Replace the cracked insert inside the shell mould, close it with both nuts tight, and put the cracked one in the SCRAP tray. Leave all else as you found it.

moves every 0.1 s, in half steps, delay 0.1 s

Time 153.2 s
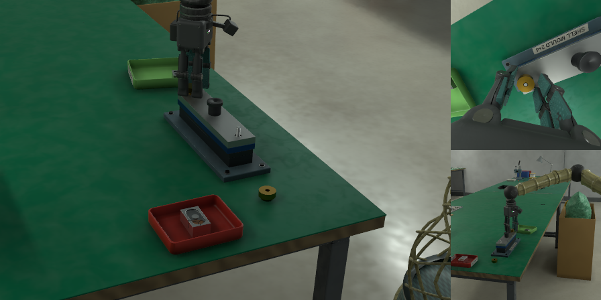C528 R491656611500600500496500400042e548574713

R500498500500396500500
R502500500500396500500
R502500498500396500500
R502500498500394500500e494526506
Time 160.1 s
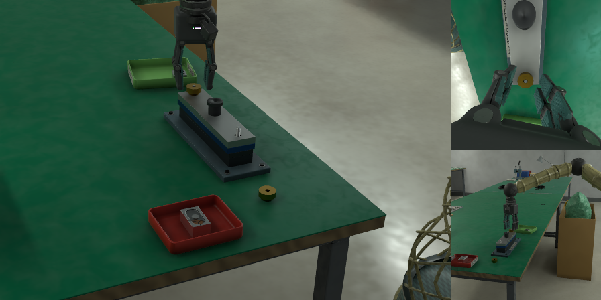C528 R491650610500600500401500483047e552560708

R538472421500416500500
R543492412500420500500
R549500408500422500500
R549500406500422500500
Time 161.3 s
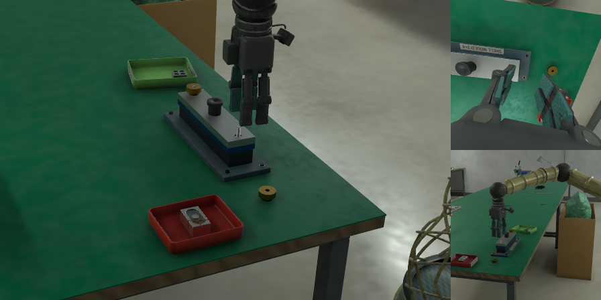C528 R520643551500600500543500410050e545570665

R536546429498410500500
R526566450498410500500
R514564473498430500500
R503548492500456500500
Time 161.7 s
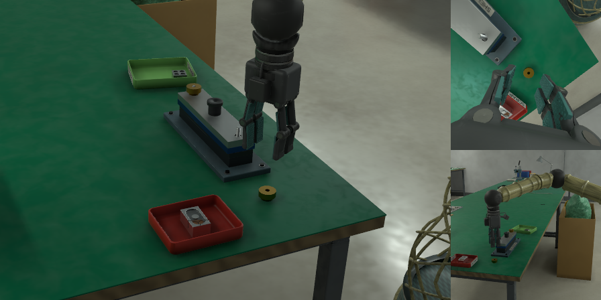C528 R526652538500600500586500449050e543578655

R502526500500478500500
R502512500498492500500
R500504500498496500500
hold
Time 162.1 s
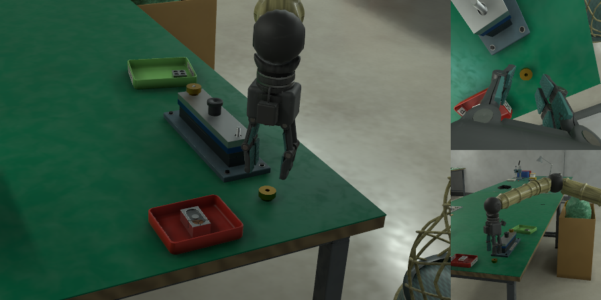C528 R527660537500600500595500469050e542583654

hold
R502500500
hold
hold
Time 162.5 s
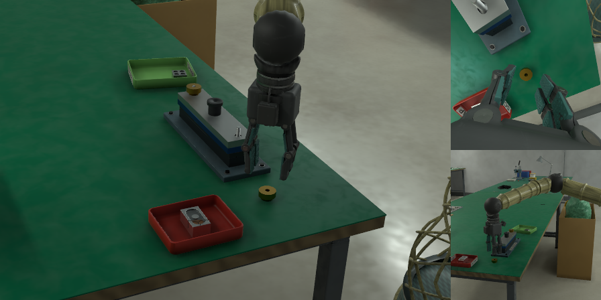C528 R527660537500600499595500469050e542583654

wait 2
R500518500500500500497
R500538498500500500495
R500548498
R500542498
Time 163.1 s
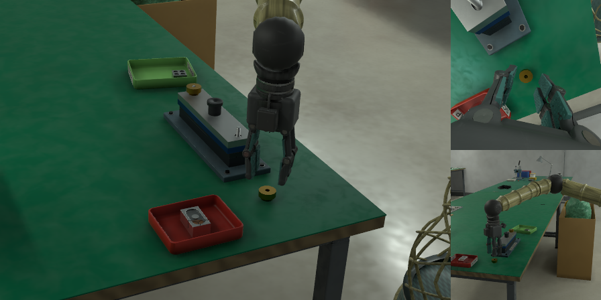C528 R527664537500600499595500469045e542585654

R500536498
R500528498
R500516500
hold
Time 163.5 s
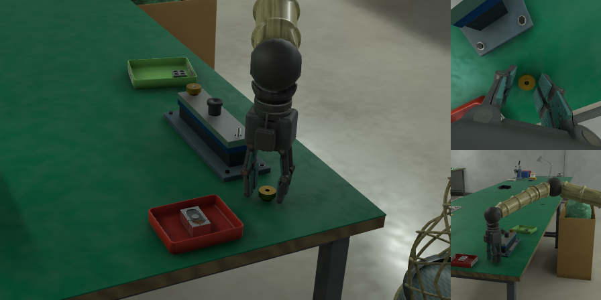C528 R527673536500600500595500469045e541590653

hold
R502498500500500500460
R502500500500500500460
R500500500500500500460
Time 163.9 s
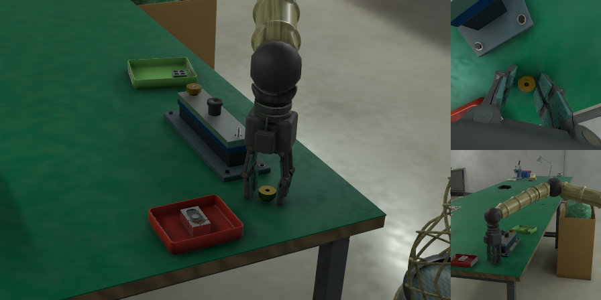C528 R527673537500600499595500469033e541590653

R500500500500500500490
R500500500500500500490
R500500500500500500490
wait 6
R498500500
hold
hold
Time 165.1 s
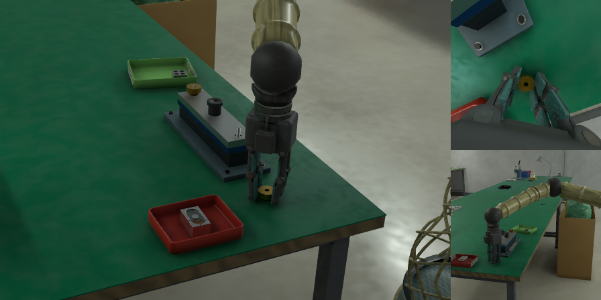C528 R526673537500600499595500469028e541590653

hold
R500474498500468500500
R500446500500436500500
R502426500500416500500
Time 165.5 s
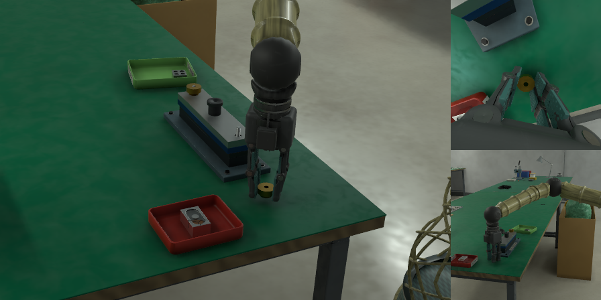C528 R526667536500600499600500493028e541588654

R502424502500406500500e501486508
R496426506500400500500e499492512
R491436515500398500500e499490516
R488446525500398500500e498492524
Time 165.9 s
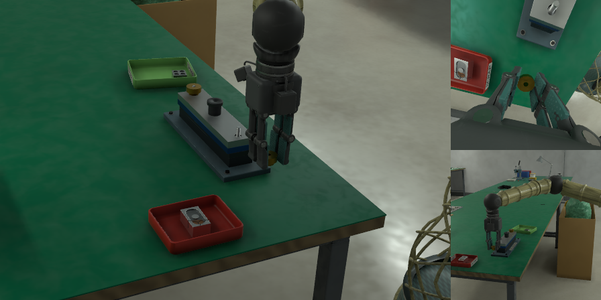C528 R526651538500600500579500562028e541585657

R485456533500400500500
R478470546500402500500
R472482554500404500500
R469492563502404500500
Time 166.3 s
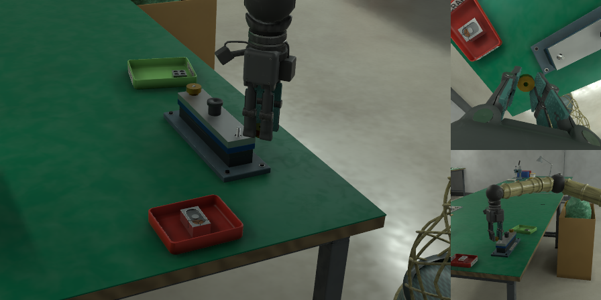C528 R521644548500600500516500599028e540586666

R469496565502404500500
R469502565500404500500
R471508561500404500500
R479520542500416500500
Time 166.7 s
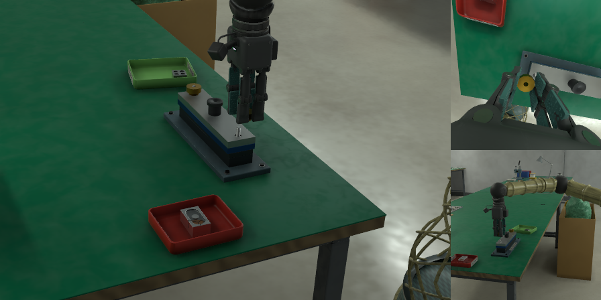C528 R515644560500600500454500589028e539588676

R491532517500434500500e493534517
R498528502500460500500e496522504
Re500504502
hold
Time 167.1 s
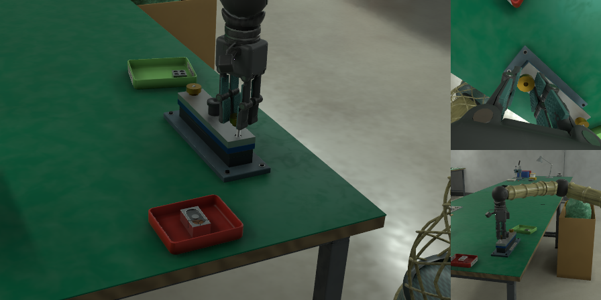C528 R513650564500600500422500563028e538594681

R502496500500500502500
hold
R502500500
R502506500
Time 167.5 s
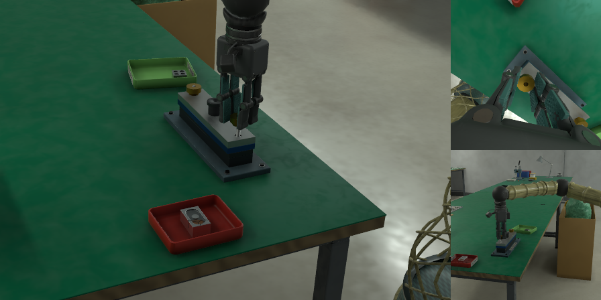C528 R513650564500600500422500563028e538593681

R502516502
R502524502
R500524500
R500516500
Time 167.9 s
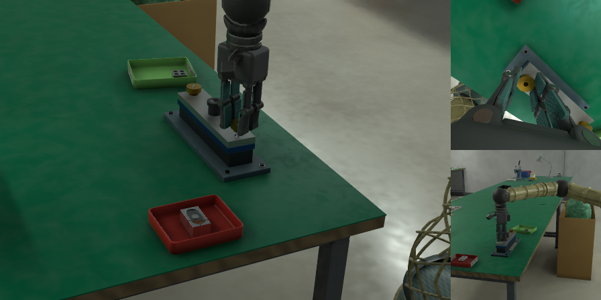C528 R514654564500600500422500563028e538595682

hold
hold
R500504500500534500500
R500504500500568498500e500498498
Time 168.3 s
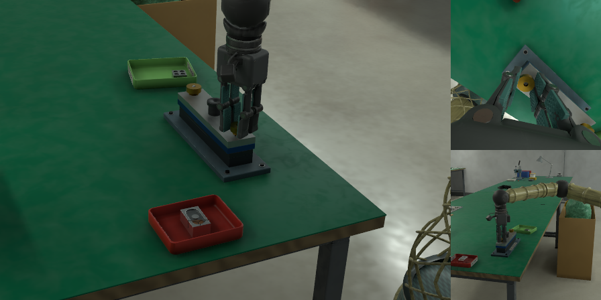C528 R514654564500600500424500565028e538595682

R500504500500588500500
R500504500500596500500e500498498
R500504500500600498500
R500504500500602500500
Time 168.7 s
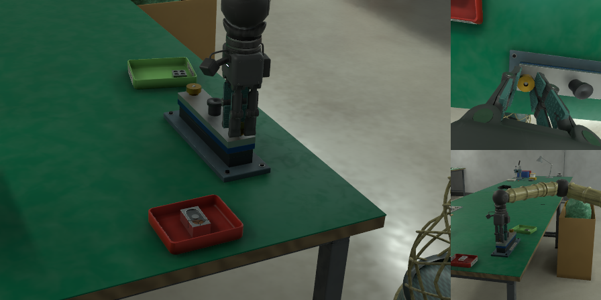C528 R514654564500600500481500598028e538594681

R500504500500602500500
R500504500500602500500
R500504500500600500500
R500504500500600500500e502490502
